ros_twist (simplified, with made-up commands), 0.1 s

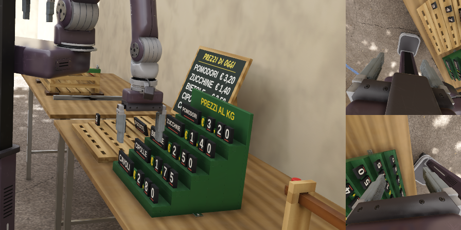R -108 -504 208, 0 -1 -100, -70 71 -1, 94. L 316 146 455, 0 0 -100, 0 -100 0, 94. Base. Camera -1201 -1001 545, 91 34 -22, 37 -92 9

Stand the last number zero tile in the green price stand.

right_twist: {linear: {x: -0.118, y: 0.141, z: 0.105}, angular: {x: 0.00, y: 0.00, z: 0.00}}
right_gripper: {position: 0.094}
left_twist: {linear: {x: 0.000, y: 0.000, z: 0.000}, angular: {x: 0.00, y: 0.00, z: 0.00}}
left_gripper: {position: 0.094}
cmd_vel: {linear: {x: 0.000, y: 0.000}, angular: {z: 0.00}}
